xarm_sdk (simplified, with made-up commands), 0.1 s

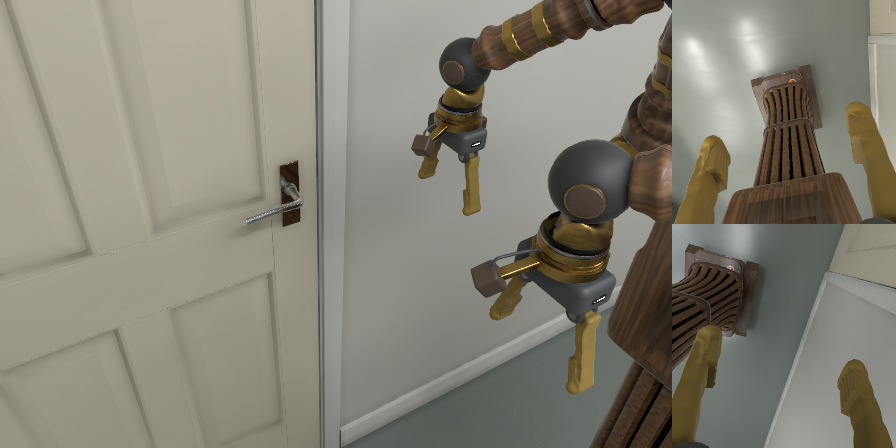R 277 -408 1151, -1 1 -100, 0 -100 -1, 100. L 423 -77 1201, 0 1 -100, 0 -100 -1, 100. Camera 829 179 1701, -39 -67 -62, -87 50 1
right.set_servo_cartesian([277.1, -407.9, 1150.7, -179.6, 0.8, 0.1])
right.set_gripper_position(850)
left.set_servo_cartesian([422.9, -76.9, 1201.2, -179.7, 0.0, 0.0])
left.set_gripper_position(850)

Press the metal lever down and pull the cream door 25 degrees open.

right.set_servo_cartesian([277.1, -406.3, 1149.7, -179.6, 0.8, 0.1])
right.set_gripper_position(816)
left.set_servo_cartesian([422.3, -75.8, 1200.5, -179.7, 0.0, 0.0])
